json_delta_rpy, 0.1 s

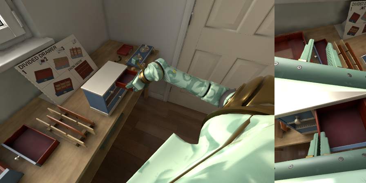R 490 -333 189, 63 28 -73, 41 -91 0, 4. L 543 271 342, 82 -7 -56, -9 -100 -1, 32. Base. Head -42 48. Camera 113 -53 666, 50 -45 -74, -67 -74 0

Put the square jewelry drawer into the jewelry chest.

{"right": {"position": {"x": 1.0, "y": 1.6, "z": 0.1}, "rotation": {"roll": 0.1, "pitch": -0.6, "yaw": -0.6}, "grip": 0.00}}
